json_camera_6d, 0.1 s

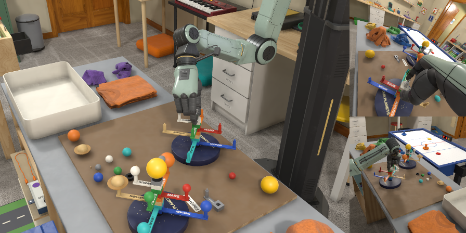R 70 -3 1191, 20 87 45, -26 49 -83, 21, tips 20 28 148, 20 84 150, 8 52 87, -13 49 77. Base. Camera 1543, 0 -85 -53
{"arm": {"position": [0.070, -0.003, 1.191], "rotation": [0.945, -0.043, -0.325, -0.263, 0.492, -0.830], "gripper": 0.021, "thumb": [0.020, 0.028, 0.148], "index": [0.020, 0.084, 0.150], "middle": [0.008, 0.052, 0.087], "ring": [-0.013, 0.049, 0.077]}, "base": [0.000, 0.000, 0.000]}

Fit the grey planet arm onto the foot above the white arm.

{"arm": {"position": [0.065, -0.035, 1.171], "rotation": [0.937, -0.026, -0.350, -0.293, 0.491, -0.820], "gripper": 0.021, "thumb": [0.020, 0.028, 0.148], "index": [0.020, 0.084, 0.150], "middle": [0.008, 0.053, 0.090], "ring": [-0.013, 0.049, 0.079]}, "base": [0.000, 0.000, 0.000]}
